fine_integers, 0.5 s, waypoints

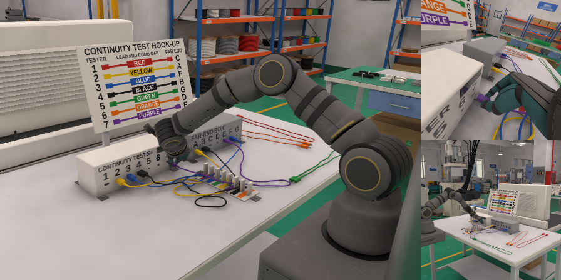R 634 -7 38, 50 -2 -86, -2 -100 1, 2, tips 14 29 104, 14 50 106, 6 37 53. Base. Camera -138 669 525, 63 -68 -37, -72 -69 3
63405,-719,3776,30204,-209,8125,204,1368,2893,10427,1381,4966,10562,580,3746,5300,0,0,0

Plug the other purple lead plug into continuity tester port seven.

64167,-690,3895,30205,-208,8120,41,1441,3820,10142,1512,3970,10237,578,3650,5369,-15,59,-2
